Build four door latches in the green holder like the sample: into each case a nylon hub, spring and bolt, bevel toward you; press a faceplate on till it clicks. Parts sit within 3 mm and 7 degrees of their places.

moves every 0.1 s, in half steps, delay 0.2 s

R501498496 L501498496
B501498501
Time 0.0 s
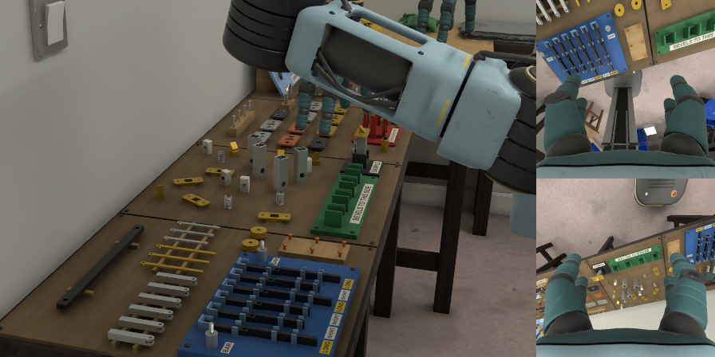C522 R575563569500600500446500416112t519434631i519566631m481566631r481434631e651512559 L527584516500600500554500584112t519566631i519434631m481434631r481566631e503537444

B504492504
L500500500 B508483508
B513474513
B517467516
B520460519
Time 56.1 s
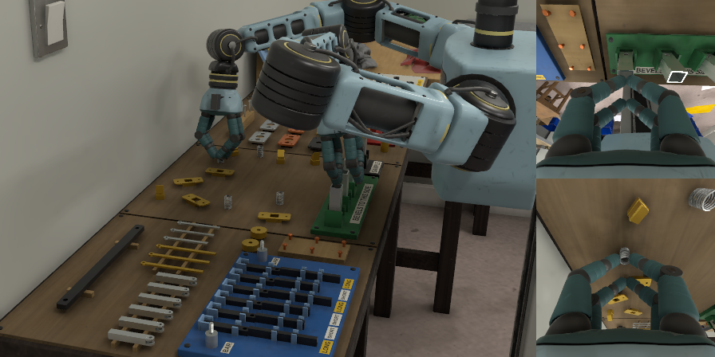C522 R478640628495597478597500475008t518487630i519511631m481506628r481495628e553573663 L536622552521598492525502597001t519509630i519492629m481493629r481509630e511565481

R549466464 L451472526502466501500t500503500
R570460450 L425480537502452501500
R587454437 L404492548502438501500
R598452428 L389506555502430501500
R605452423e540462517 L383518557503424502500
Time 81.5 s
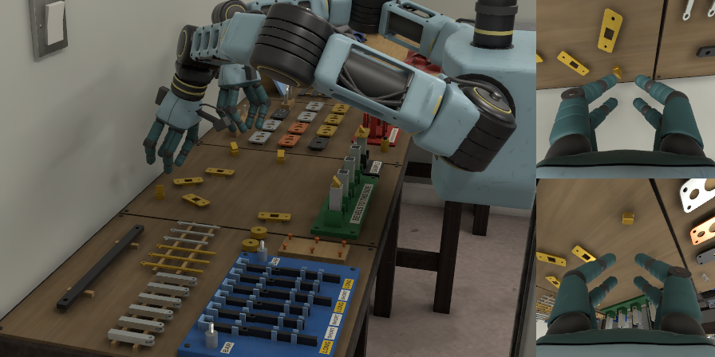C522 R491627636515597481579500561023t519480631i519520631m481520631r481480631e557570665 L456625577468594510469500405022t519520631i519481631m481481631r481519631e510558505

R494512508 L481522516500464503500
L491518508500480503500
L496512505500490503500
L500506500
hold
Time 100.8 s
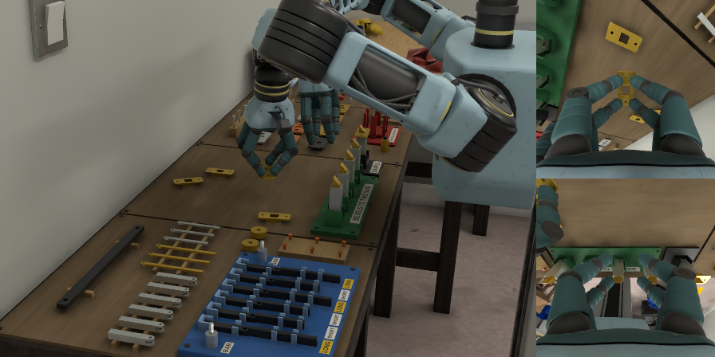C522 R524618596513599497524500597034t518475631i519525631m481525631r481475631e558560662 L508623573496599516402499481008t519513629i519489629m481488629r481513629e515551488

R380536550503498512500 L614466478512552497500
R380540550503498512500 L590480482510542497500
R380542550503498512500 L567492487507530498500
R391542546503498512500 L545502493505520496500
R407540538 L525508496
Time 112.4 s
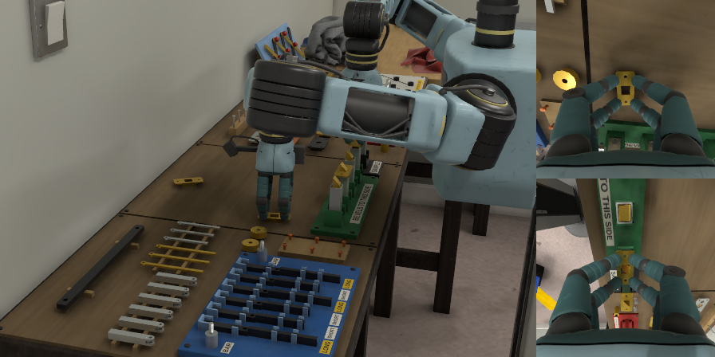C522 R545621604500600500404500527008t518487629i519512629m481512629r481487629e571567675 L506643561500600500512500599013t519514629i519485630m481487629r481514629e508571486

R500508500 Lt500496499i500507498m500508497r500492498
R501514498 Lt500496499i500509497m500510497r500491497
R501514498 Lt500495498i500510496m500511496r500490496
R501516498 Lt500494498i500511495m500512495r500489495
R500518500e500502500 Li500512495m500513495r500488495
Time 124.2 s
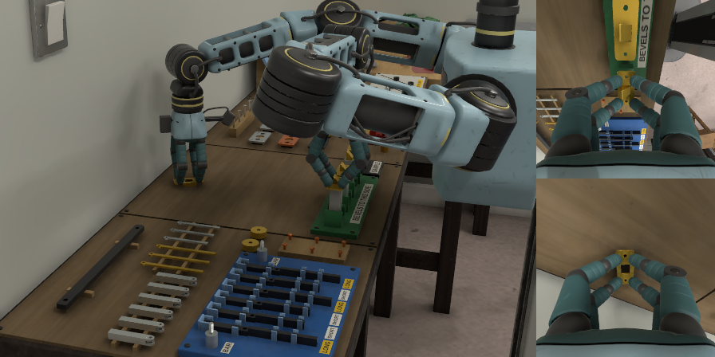C522 R465642601500600500527500404008t518487629i519512629m481512629r481488629e536574626 L532623553499600500596501473008t519513629i519488629m481489630r481513629e511566480

hold
R507498500500496500500 L502502501
R516488499499492502500 L502506501i500511495m500512494
R535470496498478506500 Lt500498499i500505498m500506497r500493497
R560450493496466509500 L502502501t500506501i500495501m500495500r500504500
R591436488494452511500 Lt500512502i500487502m500487502r500512502
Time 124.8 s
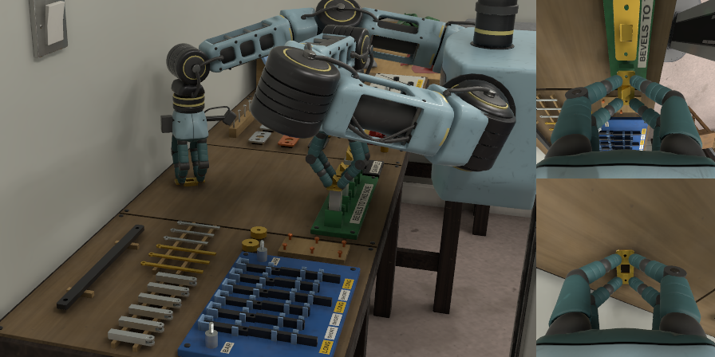C522 R466641601499600499532500405008t518487629i519512629m481512629r481487629e537571630 L532623553500600500596500473008t519513629i519488629m481489630r481513629e511567480

R614432485493444512500e565416593 Lt500513502i500485502m500485502r500514502
R628434483492440511500e575426591 Li500489501r500511501
R633438482490442510500 L503498500m500494500r500505500
R637444480488444509500 L500482497t500501500i500498500
R640450479490448507500 L494462491
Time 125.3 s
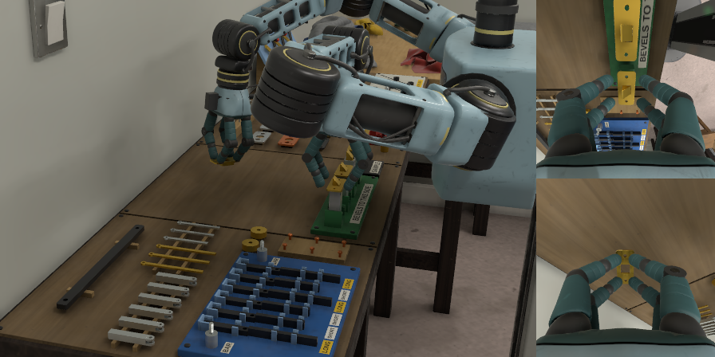C522 R489628597490599493565501424008t518487629i519512629m481512629r481487629e551554649 L532623553499600500596501473034t519525631i519475631m481475631r481525631e511567480

R643456479488450506500 L484438481
R644460477489452504500 L476418472t500499500m500501500
R644464477490454503500 L471412466r500499500
R641470478490456503500e566500549 L470418463498500499500e525480464
R627478480492460501500e557502540 L473442465
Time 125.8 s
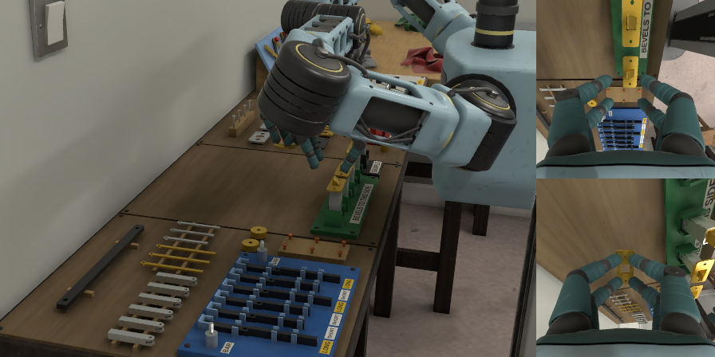C522 R515619593489598482586500449008t518487629i519512629m481512629r481487629e565550662 L529612550499600500596501473034t519525631i519475631m481475631r481526631e513565476

R608486483492468501500 L478470473
R580496487494476498500 L488492483498500499500
R556504492496484499500 L493502492
R534508495
R518508496498494499500
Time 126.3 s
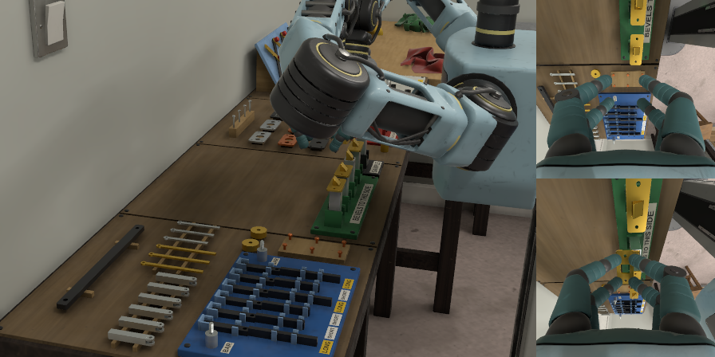C522 R538616589492596474596500471008t518487629i519512629m481512629r481487629e577551670 L524603544500600500596500473034t519525631i519475631m481475631r481525631e517563470

L503502500
hold
hold
hold
hold
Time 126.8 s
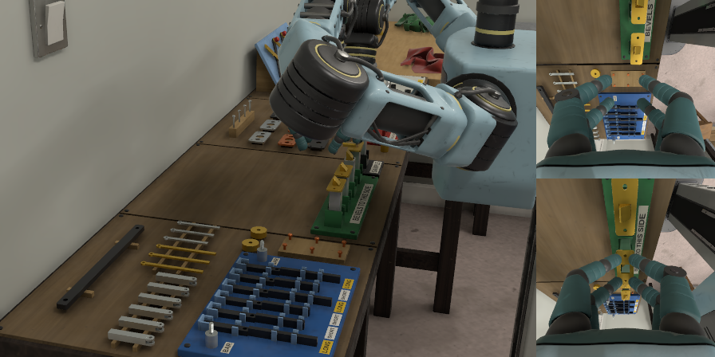C522 R541617589494596473597499475008t518487629i519512629m481512629r481487629e577552671 L524604544500600499596499473034t519525631i519475631m481475631r481525631e517563469

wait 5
L502498497
hold
hold
hold
hold
R501508498 L502500501
R501514498502502501500
R501516498
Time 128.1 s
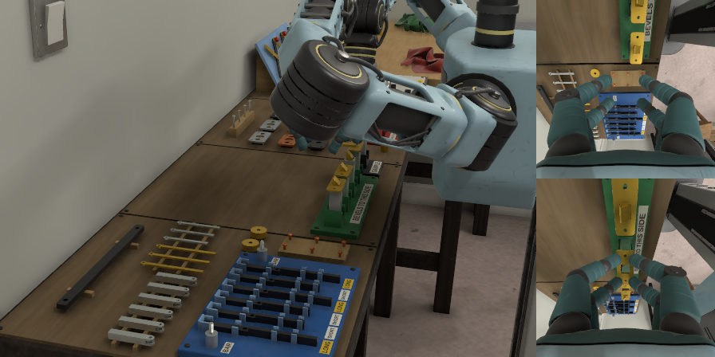C522 R541617589494596473597499475008t518487629i519512629m481512629r481487629e577552671 L524604543500600499596499473034t519525631i519475631m481475631r481525631e517563469

R503514500
R501510498
R502506497
R500502493
R500500493503500500500
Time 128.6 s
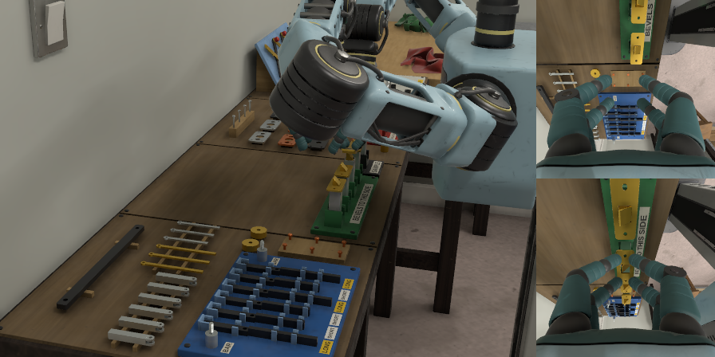C522 R541620588493596474597500474008t518487629i519512629m481512629r481487629e576552671 L524604544500600499596499473034t519525631i519475631m481475631r481525631e517563469

R499498492514500498500
R500498493525500494500
R500500493533500492500
R500502493534500491500
R502504494530500493500
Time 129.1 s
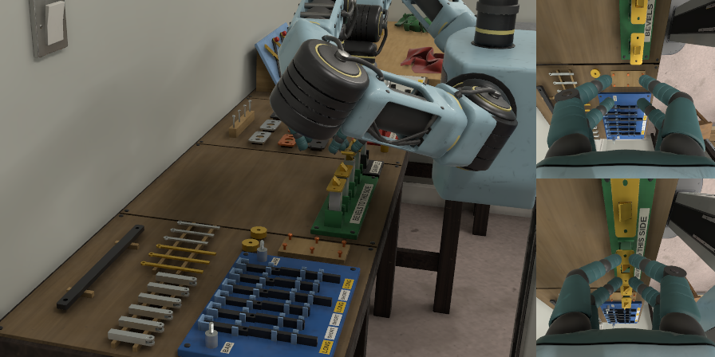C522 R541620587495598482597500474008t518487629i519512629m481512629r481487629e572549667 L524604544500600499596499473034t519525631i519475631m481475631r481525631e517563469

R502504497521500496500
R503502500511500498500
hold
hold
hold
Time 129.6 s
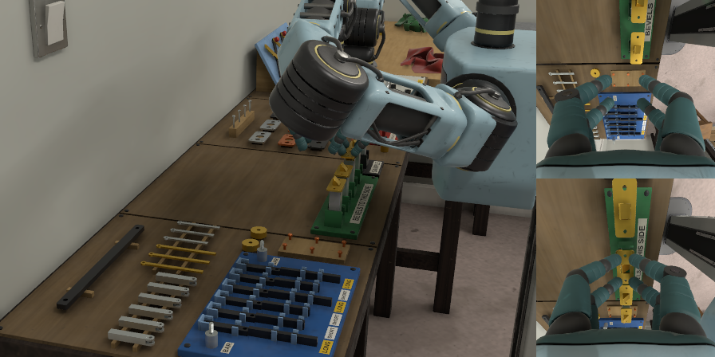C522 R541621587499600500597500474008t518487629i519512629m481512629r481487629e565543656 L524604544500600499596499473034t519525631i519475631m481475631r481525631e517563469

hold
R503506500
R503512500
R502514501
R502514501e496500492
R503518500
R503520500
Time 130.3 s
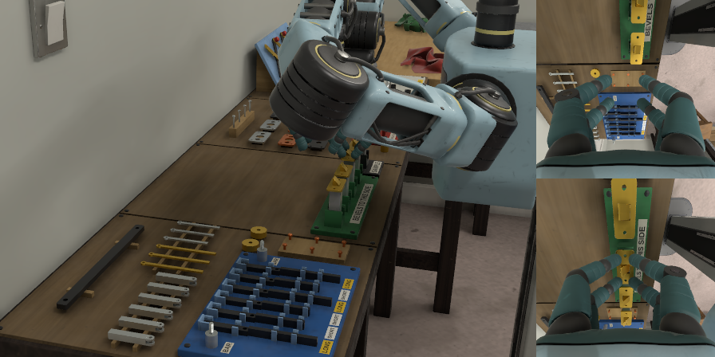C522 R541623587499600500597501474008t518487629i519512629m481512629r481487629e564543655 L524604544500600500596499473034t519525631i519475631m481475631r481525631e517563469

R503524500
R502528501
hold
R500500500500500500500
hold
